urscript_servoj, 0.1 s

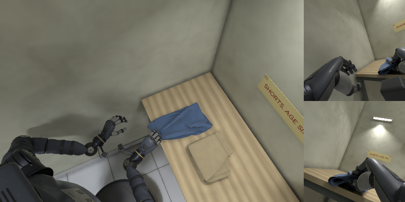R joints 17 2 -69 69 -88 -73 125, 531 41 840, 89 6 -45, 45 -26 85, 0, tips 15 36 125, 21 52 126, 3 50 126, -12 47 122, -28 49 109. L joints -3 49 -53 107 -84 -51 144, 458 205 851, 76 -30 -57, -64 -24 -73, 36, tips 15 -21 124, 21 -72 126, 4 -72 125, -13 -73 122, -28 -75 109. Torso joints 753. Base. Camera 287 -238 1916, 32 34 -89, 60 -79 -9
servoj([0.2942, 0.0289, -1.2051, 1.1978, -1.5281, -1.2822, 2.1793]) # right
rq_move(255) # right
set_thumb([0.015, 0.036, 0.125]) # right
set_index([0.021, 0.052, 0.126]) # right
set_middle([0.003, 0.050, 0.126]) # right
set_ring([-0.012, 0.047, 0.122]) # right
set_little([-0.028, 0.049, 0.109]) # right
servoj([-0.0608, 0.8588, -0.9177, 1.8679, -1.4648, -0.8870, 2.5125]) # left
rq_move(160) # left
set_thumb([0.015, -0.021, 0.124]) # left
set_index([0.021, -0.072, 0.126]) # left
set_middle([0.004, -0.072, 0.125]) # left
set_ring([-0.013, -0.073, 0.122]) # left
set_little([-0.028, -0.075, 0.109]) # left
set_torso([0.753])
set_base([0.000, 0.000, 0.0000])

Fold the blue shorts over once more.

servoj([0.2885, 0.0063, -1.2242, 1.1386, -1.5618, -1.3091, 2.2178]) # right
set_thumb([0.020, 0.074, 0.106]) # right
set_index([0.019, 0.029, 0.115]) # right
set_middle([0.005, 0.038, 0.120]) # right
set_index([0.021, -0.073, 0.125]) # left
set_middle([0.004, -0.073, 0.126]) # left
